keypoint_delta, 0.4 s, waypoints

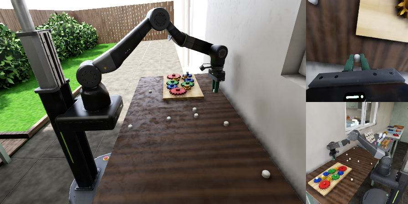R 338 435 940, 0 100 0, -16 0 99, 20. Base. Camera 490, -4 46 89, 100 8 0

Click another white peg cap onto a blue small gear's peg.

R469459573498500519502500479 B500500500
